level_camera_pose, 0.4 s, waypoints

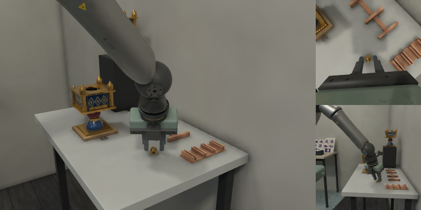R -7 332 643, 0 90 44, 100 0 -1, 29. Base. Camera 357, 0 32 95, 100 -1 0
R498583411500590544600500499029 B500500500

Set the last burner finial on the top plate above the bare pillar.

R498580411500600495600500499029
